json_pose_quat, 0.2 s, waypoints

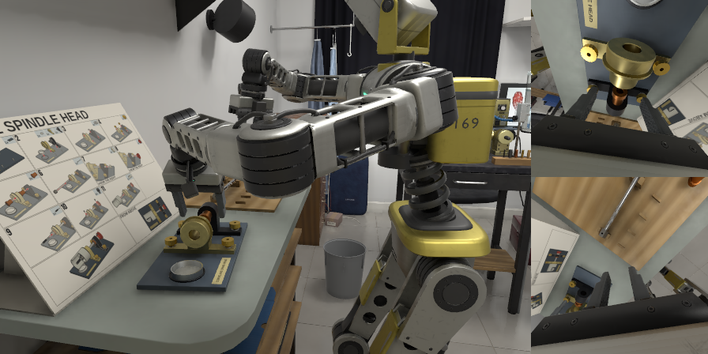R 403 -141 1051, 15 0 -99, -72 -69 -11, 33. L 459 118 947, 2 -42 -91, 100 1 1, 75. Base. Camera 216 874 1229, 13 -96 -26, -99 -13 -2
{"right": {"position": [0.403, -0.141, 1.051], "rotation": [0.031, -0.917, 0.393, -0.068], "gripper": 0.033}, "left": {"position": [0.459, 0.118, 0.947], "rotation": [0.157, 0.687, 0.694, -0.147], "gripper": 0.075}, "base": [0.000, 0.000, 0.000]}

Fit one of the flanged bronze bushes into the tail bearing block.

{"right": {"rotation": [0.030, -0.915, 0.398, -0.066]}, "left": {"position": [0.458, 0.115, 0.964], "rotation": [0.139, 0.779, 0.601, -0.112], "gripper": 0.080}}
